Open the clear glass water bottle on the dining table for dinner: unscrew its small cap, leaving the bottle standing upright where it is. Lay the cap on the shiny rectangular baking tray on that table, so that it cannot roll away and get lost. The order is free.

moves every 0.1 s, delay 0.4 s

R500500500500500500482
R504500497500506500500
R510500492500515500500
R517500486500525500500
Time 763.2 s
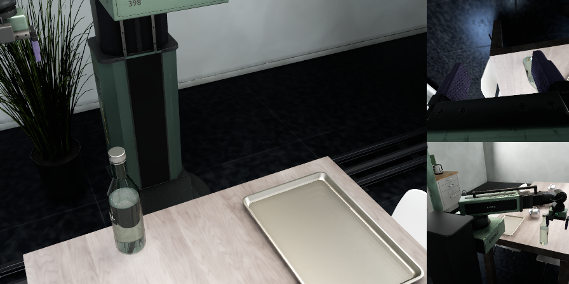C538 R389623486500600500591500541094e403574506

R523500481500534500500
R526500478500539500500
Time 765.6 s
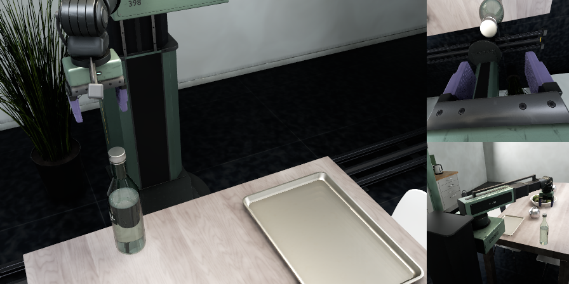C538 R449623434500600500407500463076e449574460

hold
R500501500
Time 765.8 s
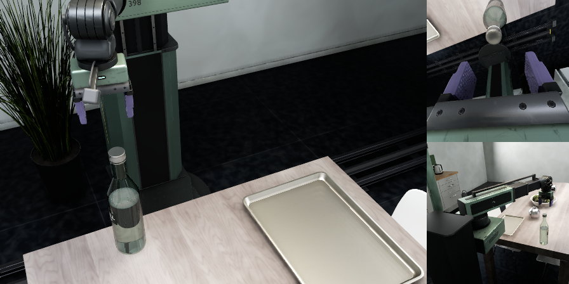C538 R452623432500600500403500477076e452574457

R500505500e500505499
R500511500e500511499
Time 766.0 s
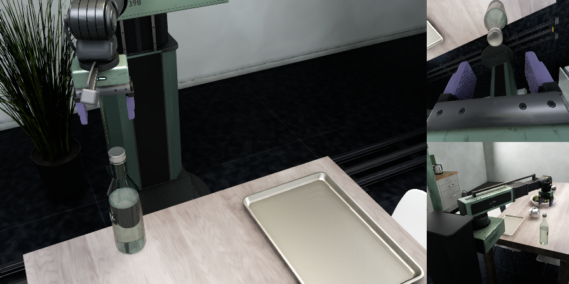C538 R452623431500600500402500480076e453574456

R500519500e500517499
R500525500e500521499
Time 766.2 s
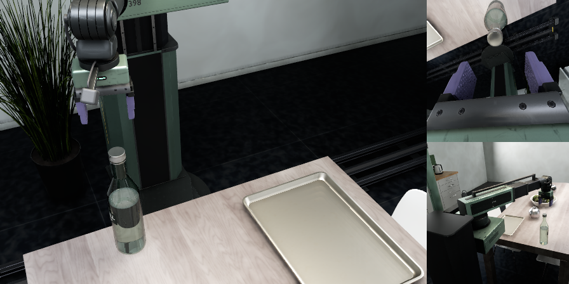C538 R452623431500600500402500480076e453574456

R500530500e500522499
R500529500e500522499
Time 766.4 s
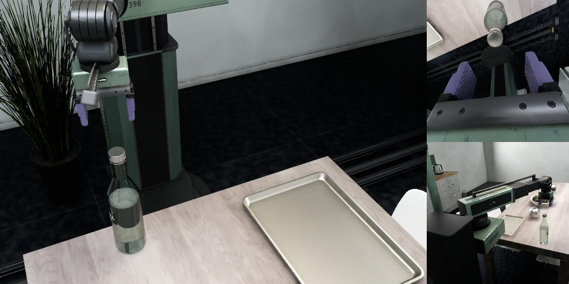C538 R452624431500600500402500480076e453575456

R500528500e500521499
R500528500e500521499
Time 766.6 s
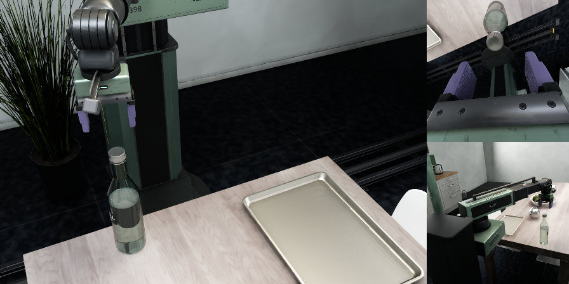C538 R452629431500600500402500480076e453579456

R500528500e500521499
R500528500e500521499
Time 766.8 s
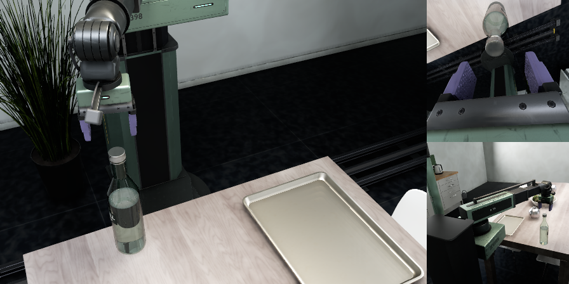C538 R452634431500600500402500480076e453584456

R500526500e500521499
R500521500e500521499
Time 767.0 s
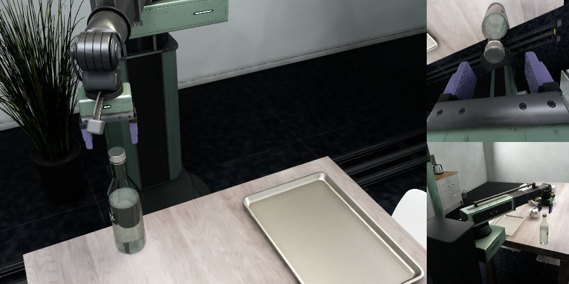C538 R452639431500600500402500480076e453589456

R500512500e500512499
hold
